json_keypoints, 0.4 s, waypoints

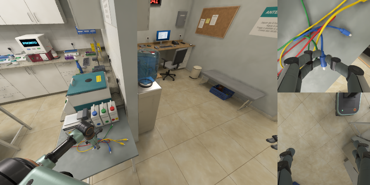R 395 -488 1301, 0 0 -100, 0 100 0, 126, tips 0 -75 146, 12 74 147, -12 74 147. L 318 398 910, -3 1 -100, -43 -90 0, 6, tips 0 11 143, 12 -12 144, -12 -12 146. Base. Head 15 40. Camera 134 21 1655, 74 20 -64, 26 -97 0
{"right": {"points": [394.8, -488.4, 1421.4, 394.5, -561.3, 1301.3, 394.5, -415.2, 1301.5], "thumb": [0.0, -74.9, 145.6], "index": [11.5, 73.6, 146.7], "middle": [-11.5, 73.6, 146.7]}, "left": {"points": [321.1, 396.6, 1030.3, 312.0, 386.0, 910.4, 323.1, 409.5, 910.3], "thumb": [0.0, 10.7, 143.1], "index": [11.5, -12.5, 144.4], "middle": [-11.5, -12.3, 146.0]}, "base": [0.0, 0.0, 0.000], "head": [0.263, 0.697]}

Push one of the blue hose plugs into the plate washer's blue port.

{"right": {"points": [394.6, -488.1, 1421.2, 394.5, -561.0, 1301.1, 394.5, -414.9, 1301.2]}, "left": {"points": [345.5, 439.4, 1029.4, 334.9, 438.2, 909.5, 353.3, 446.2, 909.4], "thumb": [0.0, -22.0, 120.2], "index": [11.5, 12.1, 131.6], "middle": [-11.5, 17.7, 129.5]}}
